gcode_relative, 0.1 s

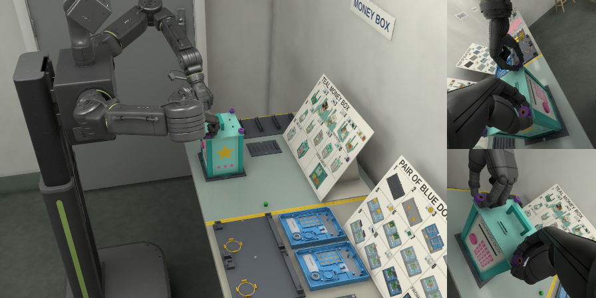R 413 -74 186, -1 -1 -100, 93 38 -1, 13, tips 12 27 104, 20 52 106, 5 52 105, -8 34 51, -18 33 46. L 413 66 187, 0 2 -100, -30 95 2, 13, tips 13 -27 104, 20 -52 106, 5 -52 105, -8 -34 51, -18 -33 46. Base. Camera 198 -1426 1092, 16 80 -58, 98 -21 -2

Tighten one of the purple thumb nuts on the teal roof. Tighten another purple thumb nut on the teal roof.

T1 G91 G1 X0.0 Y0.0 Z-0.4 A0.1 B-0.2 C-6.5 S0.0
T1 M100 (ring) 0.0 0.0 -1.4
T2 G91 G1 X0.3 Y0.1 Z-0.4 A-0.1 B0.1 C-6.9 S0.0
T2 M100 (little) -0.2 0.2 -1.1
